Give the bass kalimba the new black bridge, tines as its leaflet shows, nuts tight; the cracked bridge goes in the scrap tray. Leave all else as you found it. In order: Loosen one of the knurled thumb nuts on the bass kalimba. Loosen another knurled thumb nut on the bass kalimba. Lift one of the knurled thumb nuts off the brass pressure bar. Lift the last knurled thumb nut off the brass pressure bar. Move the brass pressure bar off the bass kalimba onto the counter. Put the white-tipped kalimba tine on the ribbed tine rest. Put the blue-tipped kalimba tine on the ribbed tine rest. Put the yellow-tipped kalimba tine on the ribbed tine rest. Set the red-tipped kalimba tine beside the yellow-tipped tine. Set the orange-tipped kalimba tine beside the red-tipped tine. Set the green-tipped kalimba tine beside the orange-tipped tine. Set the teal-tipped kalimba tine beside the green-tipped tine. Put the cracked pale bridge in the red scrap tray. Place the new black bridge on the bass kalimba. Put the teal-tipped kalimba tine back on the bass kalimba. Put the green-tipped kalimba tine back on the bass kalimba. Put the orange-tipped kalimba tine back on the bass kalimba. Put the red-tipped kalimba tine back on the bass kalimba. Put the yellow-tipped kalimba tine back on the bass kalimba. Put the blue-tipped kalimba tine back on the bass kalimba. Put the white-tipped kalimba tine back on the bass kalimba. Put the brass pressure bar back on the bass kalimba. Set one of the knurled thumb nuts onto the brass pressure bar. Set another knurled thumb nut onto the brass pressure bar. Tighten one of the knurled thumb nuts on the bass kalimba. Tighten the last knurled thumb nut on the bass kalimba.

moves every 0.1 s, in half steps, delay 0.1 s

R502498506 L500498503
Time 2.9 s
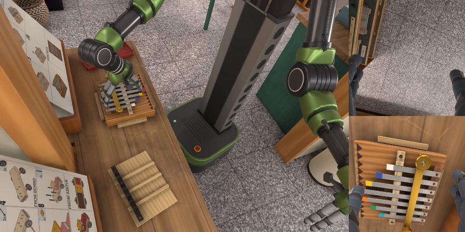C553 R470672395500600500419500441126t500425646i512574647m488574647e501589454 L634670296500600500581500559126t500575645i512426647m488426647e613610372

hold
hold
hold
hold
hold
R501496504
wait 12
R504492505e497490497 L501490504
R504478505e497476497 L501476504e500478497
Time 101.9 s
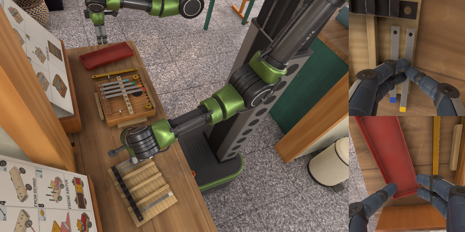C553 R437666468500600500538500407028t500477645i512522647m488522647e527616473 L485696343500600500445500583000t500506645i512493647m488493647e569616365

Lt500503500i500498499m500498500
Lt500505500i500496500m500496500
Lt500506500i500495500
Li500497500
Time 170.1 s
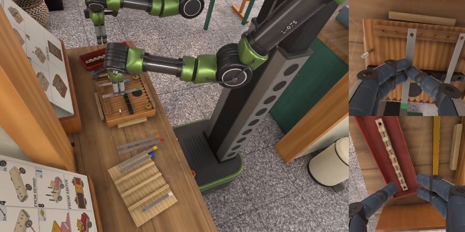C553 R437666468500600500538500407028t500477645i512522647m488522647e528616474 L462678407500600499462501593000t500508645i512495647m488495646e554611382

L473520574
L482514554502498501500
L492506531
hold
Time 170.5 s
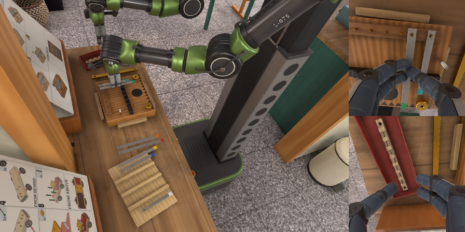C553 R437666468500600500538500407028t500477645i512522647m488522647e528616474 L458681417500600499462501593000t500508645i512495647m488495646e549609385

hold
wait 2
L503500500
L501502498
L502504497
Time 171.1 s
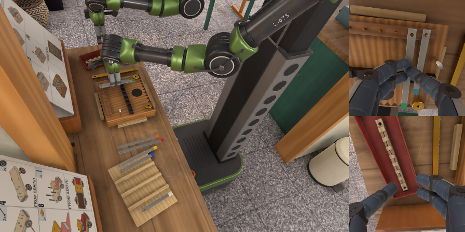C553 R437666468500600500538500407028t500477645i512522647m488522647e528616474 L458681418500600500462500592000t500508645i512495647m488495646e548608386

L502508497
L504510498
L503512500
L503512500
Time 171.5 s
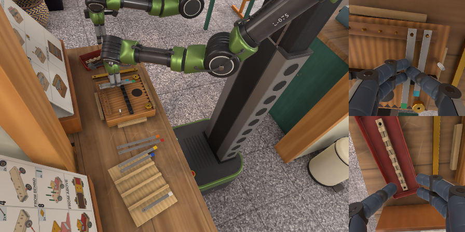C553 R437666468500600500538500407028t500477645i512522647m488522647e528616474 L458682418500600500462500592000t500508645i512495647m488495646e548608386

L503512500
L503510500
hold
hold
